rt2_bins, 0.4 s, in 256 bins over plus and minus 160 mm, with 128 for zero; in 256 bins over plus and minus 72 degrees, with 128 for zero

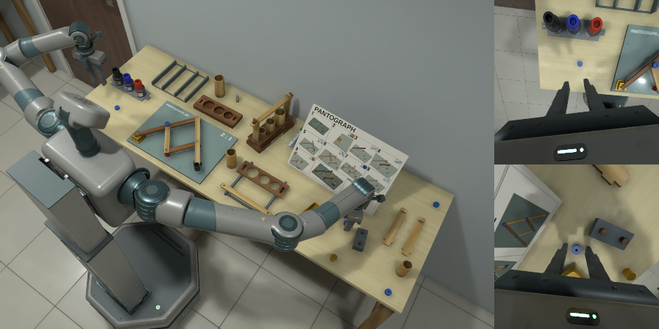R 579 -730 17, 0 0 -100, -85 -52 0, 44. L 394 463 204, 0 0 -100, 32 -95 0, 36. Base. Camera -244 -871 1534, 44 34 -83, 62 -78 0

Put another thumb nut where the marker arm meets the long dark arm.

0 128 128 128 128 128 128 231 128 128 128 128 128 128 183 128 128 128
